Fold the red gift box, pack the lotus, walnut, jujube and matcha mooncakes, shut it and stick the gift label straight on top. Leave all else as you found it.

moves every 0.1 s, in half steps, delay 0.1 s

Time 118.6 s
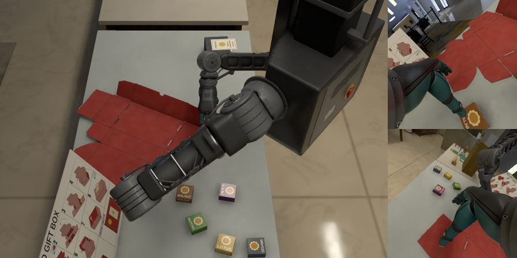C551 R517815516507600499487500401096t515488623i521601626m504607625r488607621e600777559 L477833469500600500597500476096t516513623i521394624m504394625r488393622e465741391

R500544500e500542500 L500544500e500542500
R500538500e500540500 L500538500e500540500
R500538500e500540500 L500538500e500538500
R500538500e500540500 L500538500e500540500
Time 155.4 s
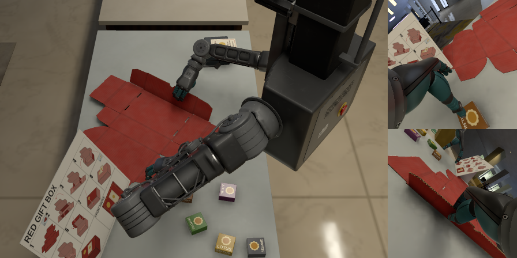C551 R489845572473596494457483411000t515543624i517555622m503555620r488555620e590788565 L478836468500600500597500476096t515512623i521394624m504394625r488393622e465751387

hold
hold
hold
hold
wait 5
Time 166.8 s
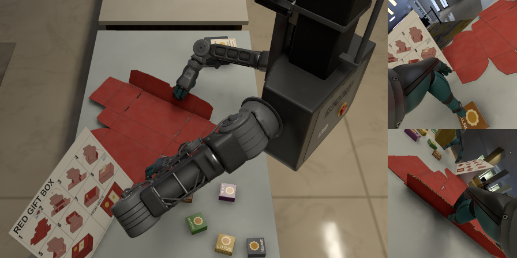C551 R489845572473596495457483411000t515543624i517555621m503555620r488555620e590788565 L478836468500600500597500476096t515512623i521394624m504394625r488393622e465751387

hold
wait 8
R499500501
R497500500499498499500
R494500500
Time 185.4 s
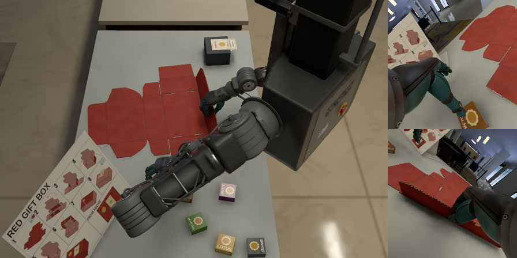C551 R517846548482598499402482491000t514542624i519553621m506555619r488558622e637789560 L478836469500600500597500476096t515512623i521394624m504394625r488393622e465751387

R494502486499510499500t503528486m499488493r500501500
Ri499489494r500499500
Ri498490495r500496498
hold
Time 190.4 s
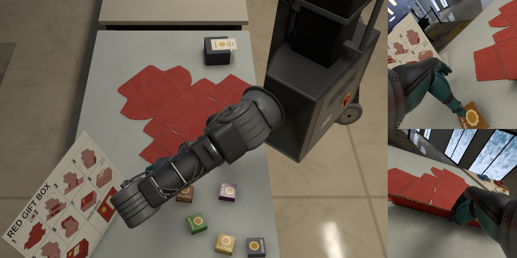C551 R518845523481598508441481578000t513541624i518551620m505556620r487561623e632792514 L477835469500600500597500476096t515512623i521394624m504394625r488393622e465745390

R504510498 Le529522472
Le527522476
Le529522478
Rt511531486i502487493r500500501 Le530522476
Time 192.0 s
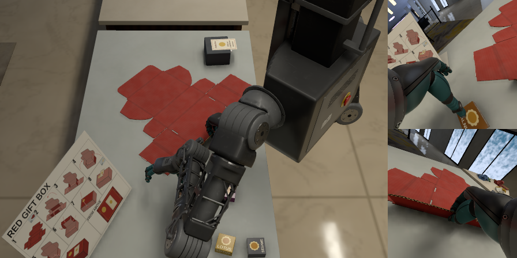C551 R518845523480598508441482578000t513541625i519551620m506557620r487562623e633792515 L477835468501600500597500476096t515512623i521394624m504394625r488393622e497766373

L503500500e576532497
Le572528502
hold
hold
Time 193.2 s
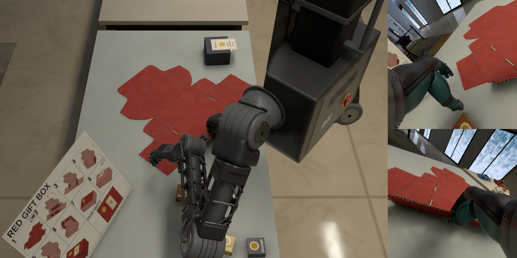C551 R518846523481598508440482578003t512538625i517553620m505558620r487564623e633792514 L479834484500600500582500443077t515499624i521407625m504405625r488407622e507775377

R521482542507468496500t502479499i500522504m500513503r501512499 L511492603503566497500t500492501i500507500m500504500
R526476549510458495500t502485500i502516503m499511503 L511492606503568497500t499500500i500500501m500502500
R527474550510456495500t501495500i502506501e543472603 L511492609503570497500t500502500i500498500
R523478543508462497500i501501501e535468595 L511492609501570496500
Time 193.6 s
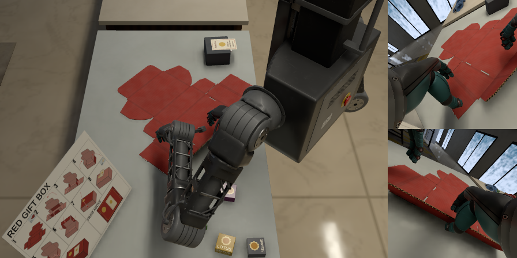C551 R524842531482598509422480559040t514518624i518574625m504574624r488576622e640789527 L482833506502600501546500411070t515495625i521411626m504409625r488408622e494777390

R512486525506476500500i502500501r500499500 L510492607501570496500
L509492604501568496500
L511492597501564496500
Ri501501500 L510492594501562496500
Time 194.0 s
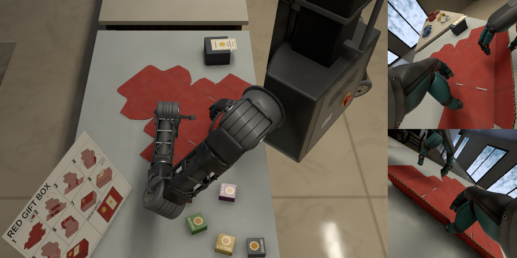C551 R526840536481598510414479547041t515518624i520574626m504575625r488576622e645785540 L484831528504600499497499400073t515497625i521410625m504409625r488408622e480775411

L509494587500556497500
L509494579500550497500
L509494563500542497500
L506494552501534499500
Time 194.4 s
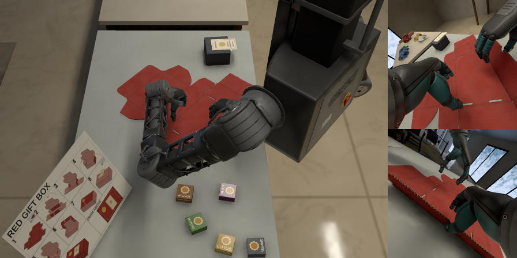C551 R526840536481598510414479547042t515518624i521575626m504575625r488575622e645785540 L486830546506600497459500409073t515497625i521410625m504409625r488408622e475772435

L504498537500524500500
L504504523500514500500
L500530508500506500500
L499562501500502500500
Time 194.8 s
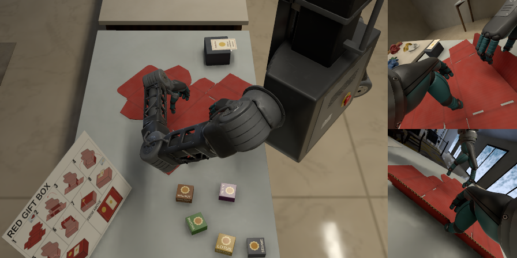C551 R526840536481598510414479547042t515518624i521575626m504575625r488575622e645785540 L487830553506600496445500417073t515497625i521410625m504409625r488408622e477770447

L501586499
L503588500
L500558500
L499522499
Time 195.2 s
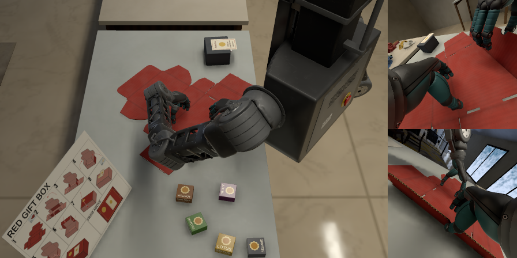C551 R526840536481598510414479547042t515518624i521575626m504575625r488575622e645785540 L488847552506600496445500417073t515497625i521410625m504409625r488408622e482773451

hold
hold
R512500508500494500500 L504520501
R523502519500486500500 L508540500
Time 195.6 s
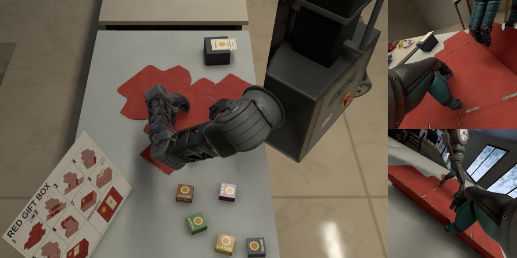C551 R526840536481598510414479547042t515518624i521575626m504575625r488575622e645785540 L487848552506600496445500417073t515497625i521410625m504409625r488408622e483773452

R533502526500482500500 L510542501
R533502526501480501500 L504536498m500498501
R528502526501480501500 L503536491t499497500m499494502
R521498530501480501500 L501536487m498491502
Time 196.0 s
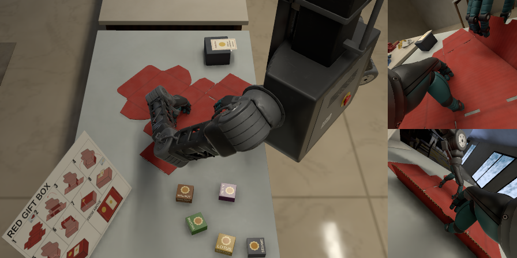C551 R532841541479598508409478535042t515518624i521575626m504575625r488575622e651778549 L488852554506600497445501417073t517501624i521410625m506416623r488408622e486774454

R508488535500480503500 Lt498494500m498489502
R498482537500480503500 Lt497493501m497488503
R486478536502484507500 Lt497493501i499499500m497487503
R476480538502488510500 Lt497492501m496486503
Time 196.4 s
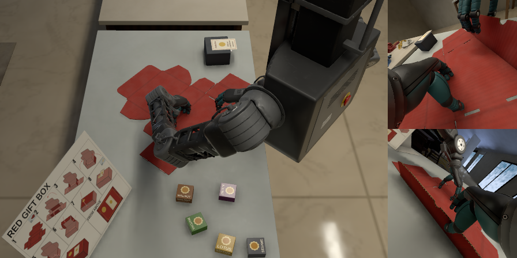C551 R533838548476597506405476521042t515518624i521575626m504575625r488575622e653771560 L488852554505600497445501417073t517501624i521410625m505416623r488408622e486774454

R469488537500488508500 Lm496484503
R466496539500488508500t499502500 Lt497491500m496483503
R469506539502486510500 Lt496490500m496482503
R476512535502486510500 Lm497481503
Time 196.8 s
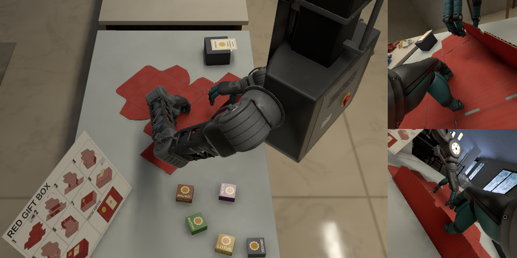C551 R526837556469595504406469513044t516516625i521575626m504575625r488575622e649768567 L488852554505600498445501417073t517500624i520409625m504414624r488408622e486774454

R480518530502486507500t499504500 Lt495490501m497480503
R484522529502486504500t498504499
R490522523502486504500t497504499 Lm497480503
R496518519502486504500t496504499 Li501501500m498480502
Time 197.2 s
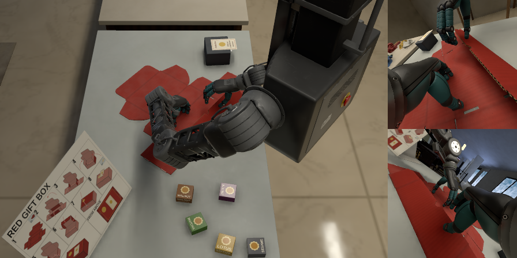C551 R521840561464593501407464503043t518517625i521575626m504575625r488575622e644767572 L488852554505600498445501416072t517497624i520409625m503413624r488408622e486774454

R501516514500490503500t495505499 Lt494491500
Rt493505500
Rt491505500 Lt494491500m499479501
Rt489506500
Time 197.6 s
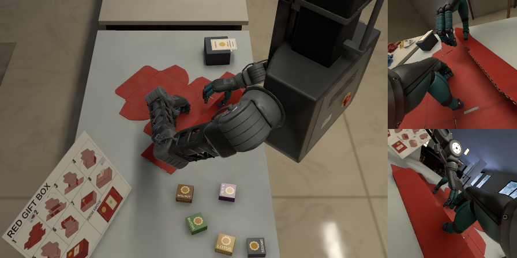C551 R521841562463593498407463498042t521517624i521575626m504575625r488575622e641764576 L488852554505600498445501416072t516497624i521409625m503412625r488408622e486774454

R500514508t488506500 Lt493491500m500479501
R500522508t487506499 Lm500479501
R500528508 Lm500479501
R499528510t487505499
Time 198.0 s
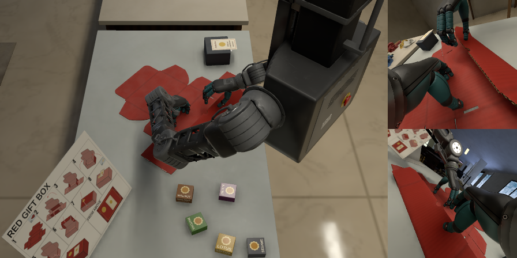C551 R521841562463593498407463498041t519519625i521575626m504575625r488575622e641764576 L487852554505600498446501416071t516497624i521409625m503412624r488408622e486774453

R499518510503502503500t487503499 Lt492492500m500478501
R503504511503508500500
R507488507503512500500t487502499
R522474494504510498500t490500500 Lm501480501
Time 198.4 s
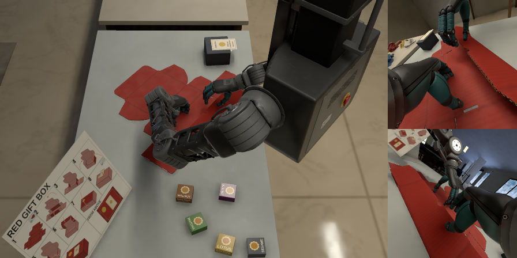C551 R521842563465593500407465502038t513522624i521575626m504575625r488575622e642766574 L487852554505600498446501416071t516495625i521410625m503409625r488408622e486774453

R542470476501504496500 Lt491495500
R555478464501500490500t499499500e536470506 Lm502481501
R559486457499500486500t501498500 L511534491t490496500
R559496454498500482500t503498500 L510514490
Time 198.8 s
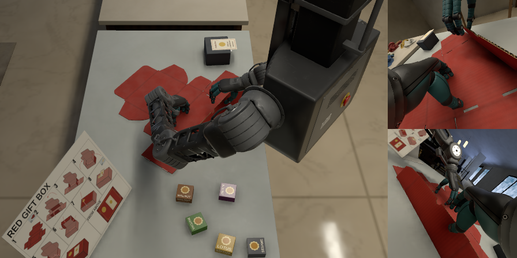C551 R529836557469595502405469504038t505521624i521575626m504575625r488575622e649763573 L487852554505600498446501416071t516495625i521410625m503409625r488408622e485775453

R558498455498500479500t507498501 L515492487
R541478467499500477500t508498501 L536488482497504500500t499501500m502487500e488500475
R529454481499500475500 L549488474502502504500t506505499m500505500e490506458
R547456497495506476500 L569494458505502510500t507505500m499516500
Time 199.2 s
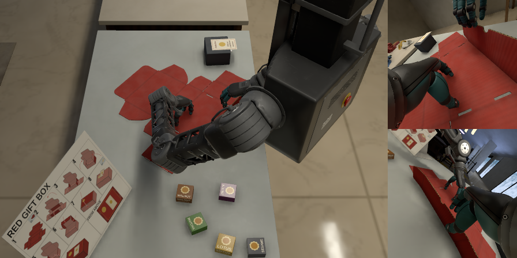C551 R540833550484599501401484505041t513519625i521575626m504575625r488575622e652757575 L492850551504600497445500417077t508492625i521410625m505391626r488408622e484775450

R582476511491516481500 L594498446508502512500t506504500m499515500
R613490520488522486500 L608502442508502512500m499510499
R610492523490522490500 L592502451507502510500t501501500
R567496516493514496500 L550500473
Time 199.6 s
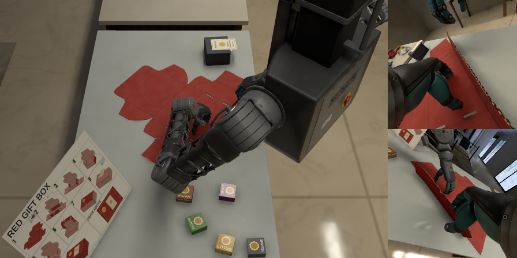C551 R559827552497600495401498517041t514518625i521575626m504575625r488575622e658741580 L511849540496600503444500417073t515497625i521410625m504408625r488408622e485779435

R523500505 L515500490
hold
hold
hold
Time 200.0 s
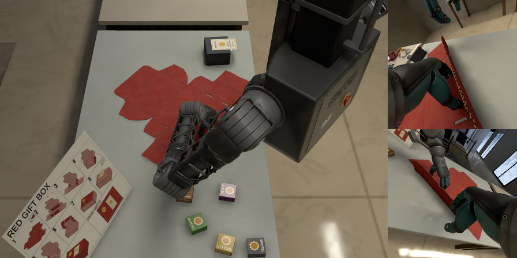C551 R565827553498600493402499521041t514518625i521575626m504575625r488575622e661730582 L514849538494600504444500417073t515497625i521410625m504409625r488408622e486781431

hold
hold
R500502500
hold
R500502500
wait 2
R512516514496504493500t501491500i500509500m500510501r500510500
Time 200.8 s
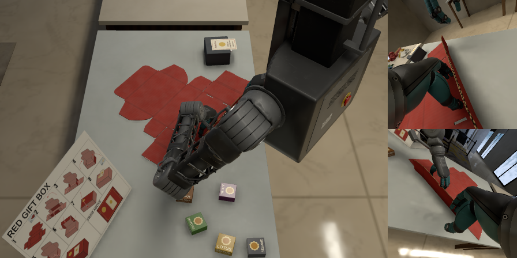C551 R565827553498600493402500521041t514518625i521575626m504575625r488575622e661731582 L514849538495600504444500417073t515497625i521410625m504409625r488408622e486781431

R522530526490506488500
R524538530490506488500m500507500
R521542525491506489500
R513542512
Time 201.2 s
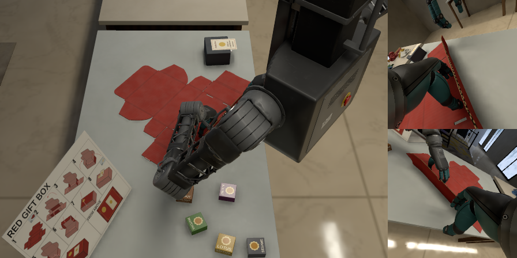C551 R569832557504599488403507524058t515510625i521584626m504584626r488585622e661730582 L515849538495600504444500417073t515497625i521410625m504409625r488408622e486781431

R503540506
R499536501
R500532500
R500518500
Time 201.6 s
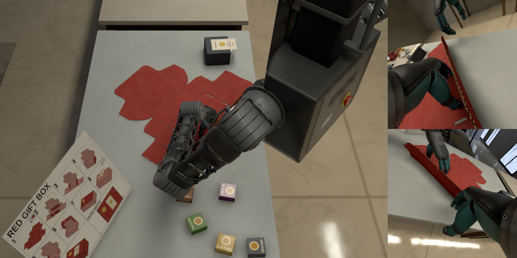C551 R570841559507599486404510526059t515510625i521584626m504584625r488585622e660736581 L515849538495600504444500417073t515497625i521410625m504409625r488408622e486781431

R500506500
L500500500501500501500
hold
hold
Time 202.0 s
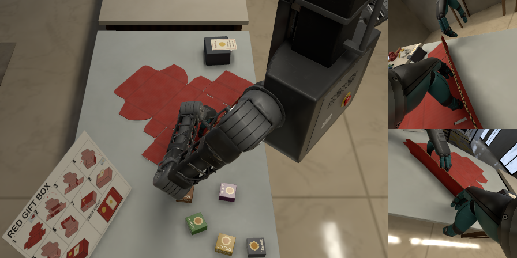C551 R570843559507599486404510526059t515510625i521584626m504584625r488585622e660738580 L514849538494600504444500417073t515497625i521410625m504409625r488408622e486781431

hold
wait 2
R500498500
hold
hold
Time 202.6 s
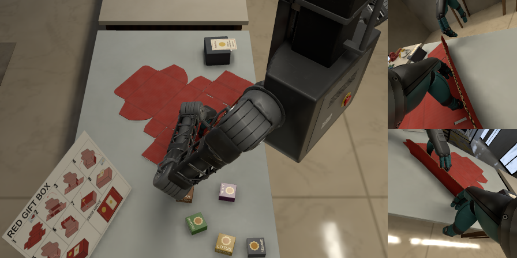C551 R570843559507599486404510526059t515510625i521584626m504584625r488585622e660738580 L514849538494600504444500417073t515497625i521410625m504409625r488408622e486781431

hold
hold
Re505508491
Re514514483
R501502499e518516478
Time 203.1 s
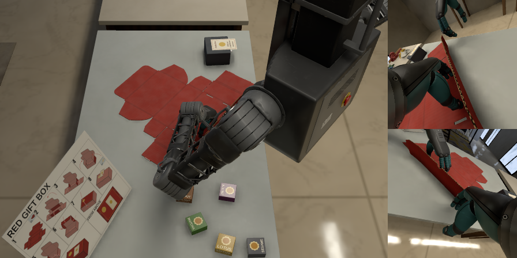C551 R570842559507599486404510526059t515510625i521584626m504584625r488585622e661738580 L514849538494600504444500417073t515497625i521410625m504409625r488408622e486781431

Re518518475
Re519520474
R501500499e520522470
R501500499e520522467
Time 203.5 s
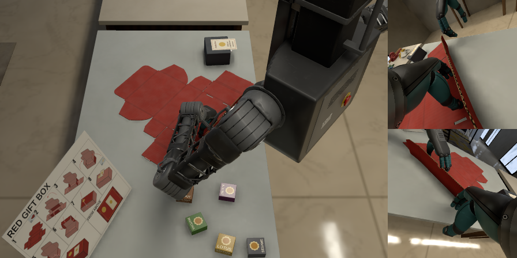C551 R570843559507599486404510526059t515510625i521584626m504584625r488585622e664742575 L515849538494600504444500417073t515497625i521410625m504409625r488408622e486781431

R501500499499500499500e520526461
Re516522468
hold
hold
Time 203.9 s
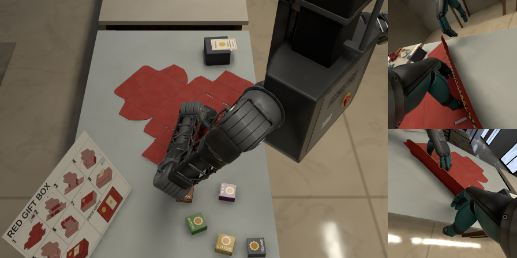C551 R570843558507599485404511526059t515510625i521584626m504584625r488585622e668747567 L514849538494600504444500417073t515497625i521410625m504409625r488408622e486781431

hold
hold
L503508503
L504518507500498500500
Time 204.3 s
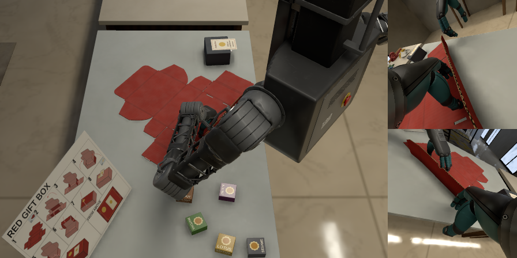C551 R570843559507599485404511526059t515510625i521584626m504584625r488585622e669747567 L514849538494600504444500417073t515497625i521410625m504409625r488408622e486781431

L506522505
R496500507501500501500 L501522501
R477498536502504507500 L500518497i500498500
R457494567502508510500
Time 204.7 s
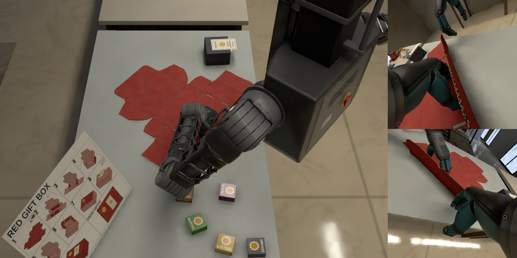C551 R569843560506599486404510526059t515510625i521584626m504584625r488585622e668747567 L515852539495600505444501417073t515498624i521412625m504409625r488408622e488782432

R443496570502506507500 Lt500499500i499496500
R442500553m500501500 Li499495500
R450506533500498500500 Lt500498500
R460510520500492500500 Li500494500
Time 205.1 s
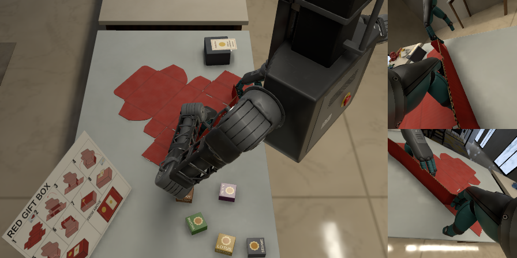C551 R559842572501599487405505529059t515510625i521584626m504583625r488585622e662752570 L515852539495600505444501417073t515498624i521412625m504409625r488408622e488782432

R462512514500486503500 Lt500498500i500493500
R462514511502482504500
R463516504500478506500 Lt500498500i500492500
R463516496500474508500i500502500 Lt499498500
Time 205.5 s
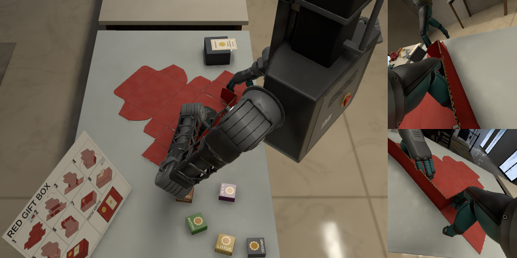C551 R550845576501599487402504521059t515509625i521583626m504585625r488585622e655757573 L515852539495600505444501417073t515498624i521412625m504409625r488408622e488782432

R467512491500470508500 Li500492500
R470510486500466508500 Li500492500
R475506480500462511500i500501499
R481506477499460513500 Lt499498501i500491499
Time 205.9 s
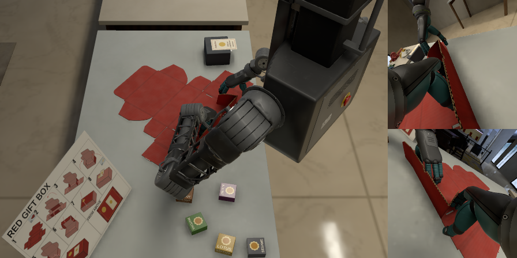C551 R543848574498599488400497499060t515509625i521584626m504585625r488585622e648759576 L515852539495600506444502417072t515497624i521411626m504409625r488408622e488782432

R491506475496458513500
R495504473496458513500i501502500
R497504468496460513500 Li500503500
R499502472495466509500 Lt500493501m500502501
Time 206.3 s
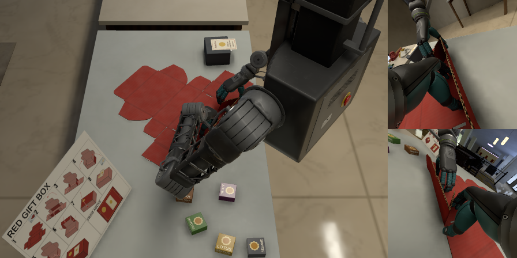C551 R539849568492598484406487467060t515509625i521585625m504585625r488585622e643761578 L516852539494600505444501417078t515499625i521403625m504409625r488408622e488782432

R500486497500486497500 Lt501485500i500509501m500505500
R498462520507506484500 Lt501476499i500513502m500507500
R505434524511516480500i500500501 Li500513502
R510414515512514478500 Lt501481499i500513501m500502500
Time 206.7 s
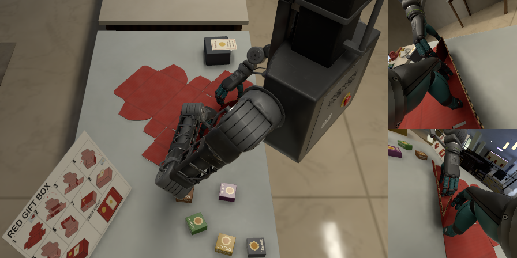C551 R539844569497599485408492461061t515509625i521586625m504585625r488585622e641760579 L515852539494600505445500417067t515492625i521406626m504414625r488408622e488782432

R503414500513514480500 Lt501493500m500498500
R484424493515514487500i500499500 Lt501501500i500507499m500497500
R474450522504504507500 Lt501504500i500504499m500497500
R473472562495492523500 Lt501506500i500501500m500497500
